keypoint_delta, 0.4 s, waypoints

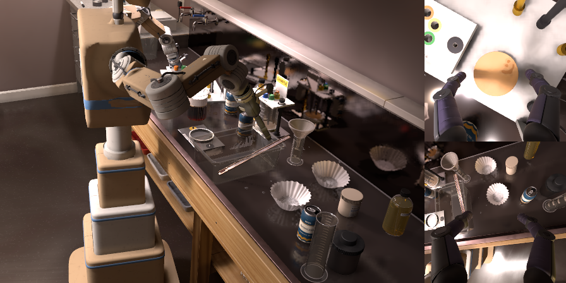R 206 689 1295, 48 82 31, 29 18 -94, 84, tips 0 -51 146, 0 50 146. L -95 1002 2335, 29 91 28, 69 0 -72, 112, tips 0 65 146, 0 -64 146. Base. Camera 1059, 3 50 86, 100 -7 0

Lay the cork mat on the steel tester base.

R500500500498499504501501496t500500500i500500500 L499518499504499498497499504t500500500i500499500
